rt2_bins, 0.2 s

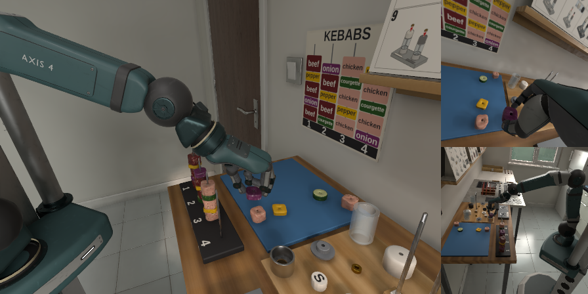R 526 263 132, -3 26 -97, 99 13 0, 16, tips 15 25 124, 15 69 126, 7 43 65. Base. Camera 654 -104 406, -42 81 -41, 90 43 -9

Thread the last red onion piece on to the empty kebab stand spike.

0 105 114 149 128 128 128 252 128 128 128 128 128 128 128 129 128 128 128 128
